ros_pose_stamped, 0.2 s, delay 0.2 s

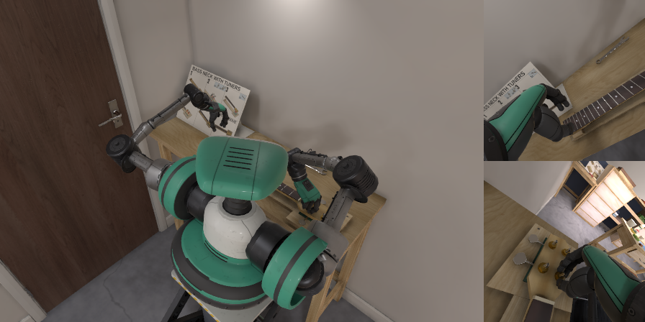R 425 -15 922, -1 1 -100, -13 -99 -1, 10, tips 15 33 124, 25 59 126, 7 57 126, -10 43 56, -22 42 51. L 417 463 1080, -1 0 -100, -100 1 1, 33, tips 15 -23 124, 23 -71 125, 6 -71 125, -10 -40 66, -21 -39 60. Base. Camera -370 -400 1890, 56 51 -65, 68 -73 0
right_pose: {position: {x: 0.4252, y: -0.0148, z: 0.9220}, orientation: {x: -0.998, y: 0.064, z: 0.005, w: 0.005}}
right_gripper: {position: 0.0095}
right_thumb: {thumb_x: 0.0147, thumb_y: 0.0334, thumb_z: 0.1243}
right_index: {index_x: 0.0248, index_y: 0.0589, index_z: 0.1255}
right_middle: {middle_x: 0.0066, middle_y: 0.0570, middle_z: 0.1258}
right_ring: {ring_x: -0.0098, ring_y: 0.0428, ring_z: 0.0557}
right_little: {little_x: -0.0220, little_y: 0.0419, little_z: 0.0506}
left_pose: {position: {x: 0.4171, y: 0.4630, z: 1.0803}, orientation: {x: 0.704, y: -0.710, z: -0.004, w: 0.003}}
left_gripper: {position: 0.0332}
left_thumb: {thumb_x: 0.0147, thumb_y: -0.0226, thumb_z: 0.1244}
left_index: {index_x: 0.0235, index_y: -0.0711, index_z: 0.1254}
left_middle: {middle_x: 0.0060, middle_y: -0.0706, middle_z: 0.1252}
left_ring: {ring_x: -0.0096, ring_y: -0.0404, ring_z: 0.0663}
left_little: {little_x: -0.0214, little_y: -0.0394, little_z: 0.0598}
base: {forward: 0.0000, left: 0.0000, turn_left: 0.000}

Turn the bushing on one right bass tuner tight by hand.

right_pose: {position: {x: 0.4246, y: -0.0141, z: 0.9350}, orientation: {x: -0.939, y: -0.345, z: 0.004, w: 0.007}}
right_gripper: {position: 0.0151}
right_thumb: {thumb_x: 0.0139, thumb_y: 0.0298, thumb_z: 0.1243}
right_index: {index_x: 0.0250, index_y: 0.0616, index_z: 0.1257}
right_middle: {middle_x: 0.0064, middle_y: 0.0609, middle_z: 0.1259}
right_ring: {ring_x: -0.0099, ring_y: 0.0430, ring_z: 0.0556}
right_little: {little_x: -0.0217, little_y: 0.0419, little_z: 0.0505}
left_pose: {position: {x: 0.4173, y: 0.4632, z: 1.0800}, orientation: {x: 0.704, y: -0.710, z: -0.004, w: 0.003}}
left_gripper: {position: 0.0333}
left_thumb: {thumb_x: 0.0146, thumb_y: -0.0224, thumb_z: 0.1243}
left_index: {index_x: 0.0238, index_y: -0.0712, index_z: 0.1249}
left_middle: {middle_x: 0.0059, middle_y: -0.0707, middle_z: 0.1252}
left_ring: {ring_x: -0.0096, ring_y: -0.0404, ring_z: 0.0665}
left_little: {little_x: -0.0211, little_y: -0.0395, little_z: 0.0596}
base: {forward: 0.0000, left: -0.0001, turn_left: 0.000}
